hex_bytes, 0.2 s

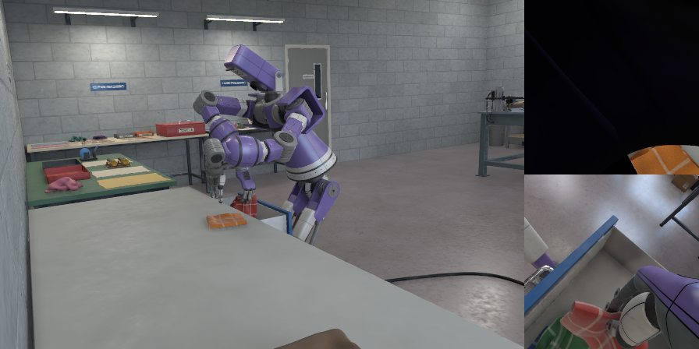R -97 467 1934, -23 91 35, 50 42 -76, 0, tips 13 49 120, 23 56 126, 4 59 126, -13 51 122. L -177 369 1577, 0 100 5, 16 5 -99, 47, tips 15 -16 124, 21 -77 126, 4 -78 125, -12 -78 122. Base. Camera 1257, -1 18 98, 100 5 0

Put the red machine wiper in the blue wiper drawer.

7FE82283782A8037FFFFF800800800800800800800800800800800800800800800800800800831800800800800800800800800800800800800800800800
